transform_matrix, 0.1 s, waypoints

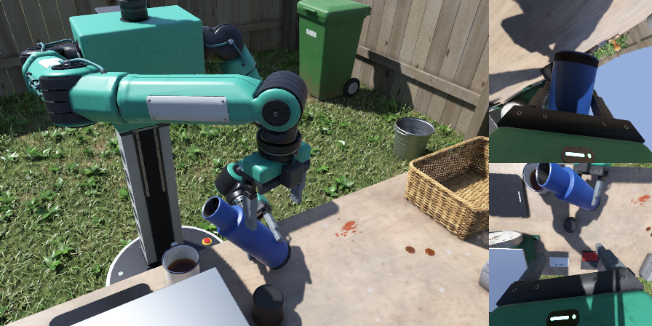R 728 46 1198, 0 0 -100, -21 98 0, 99. L 615 100 966, 96 -5 -29, 23 73 64, 73. Camera 1148 -236 1647, -73 38 -57, 47 88 0
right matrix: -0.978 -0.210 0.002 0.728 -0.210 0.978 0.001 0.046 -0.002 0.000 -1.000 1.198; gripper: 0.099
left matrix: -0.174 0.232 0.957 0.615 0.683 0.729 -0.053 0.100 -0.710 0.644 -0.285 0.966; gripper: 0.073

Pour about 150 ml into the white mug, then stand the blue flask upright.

right matrix: -0.976 -0.217 0.000 0.727 -0.217 0.976 -0.006 0.046 0.001 -0.006 -1.000 1.198
left matrix: -0.219 0.264 0.939 0.622 0.509 0.852 -0.121 0.105 -0.832 0.451 -0.322 0.967; gripper: 0.063
